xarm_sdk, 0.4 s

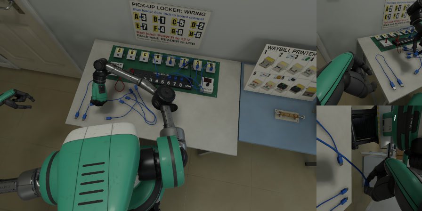R 407 128 155, -13 64 -76, -95 -30 -9, 0, tips 12 36 124, 16 57 124, 7 45 63, -10 44 56, -22 42 51. L 424 431 215, -19 -58 -79, -92 38 -5, 9, tips 15 -29 124, 15 -64 126, 7 -43 74, -10 -40 66, -21 -39 59. Base. Camera 43 -156 1061, 32 -4 -95, -14 -99 0
right.set_servo_cartesian([406.8, 128.1, 155.3, -173.0, 40.0, -68.1])
right.set_gripper_position(3)
right.move_thumb(11.5, 35.6, 123.7)
right.move_index(16.1, 57.0, 124.2)
right.move_middle(6.9, 44.7, 62.5)
right.move_ring(-10.1, 43.6, 55.5)
right.move_little(-22.0, 42.1, 50.7)
left.set_servo_cartesian([424.1, 431.3, 214.8, -176.1, -37.2, -114.7])
left.set_gripper_position(81)
left.move_thumb(15.5, -29.3, 124.0)
left.move_index(15.3, -63.8, 125.7)
left.move_middle(6.5, -43.1, 74.3)
left.move_ring(-9.6, -40.1, 65.7)
left.move_little(-21.4, -39.2, 59.4)
base.move(0.0, 0.0, 0.0)

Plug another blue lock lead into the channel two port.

right.set_servo_cartesian([425.9, 134.1, 250.5, -159.4, 27.6, -57.3])
right.set_gripper_position(0)
right.move_thumb(16.0, 46.8, 120.2)
right.move_index(17.1, 49.0, 122.2)
right.move_middle(6.8, 44.8, 63.0)
right.move_ring(-10.2, 43.5, 55.6)
right.move_little(-21.6, 42.0, 51.1)
left.set_servo_cartesian([423.9, 431.0, 214.7, -176.1, -37.2, -114.7])
left.set_gripper_position(83)
left.move_thumb(15.5, -29.0, 124.0)
left.move_index(15.9, -64.4, 125.7)
left.move_middle(6.7, -43.3, 74.0)
left.move_ring(-9.6, -40.1, 65.8)
left.move_little(-20.7, -39.1, 59.0)
base.move(0.0, 0.1, 0.0)
